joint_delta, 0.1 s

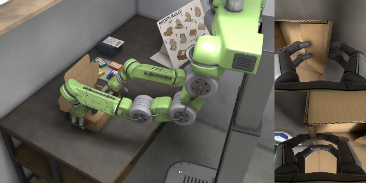R joints -26 -14 46 78 9 -91 -32, 578 -45 62, 62 -4 -78, 11 99 4, 4, tips 18 -23 131, 18 -3 129, -18 5 132, -18 -4 132. L joints 3 17 42 44 67 -133 -48, 592 149 52, -3 -31 -95, 14 94 -31, 46, tips 18 31 131, 18 -31 130, -18 -31 131, -18 31 131. Torso joints 688. Base. Camera 11 1127 1202, 24 -71 -66, -95 -32 0

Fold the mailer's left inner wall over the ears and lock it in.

R500501500498501499501496t500514493i492481480m500474480r500525480 L460469494555392526497501i500500501m500500500r500499500 B500500500
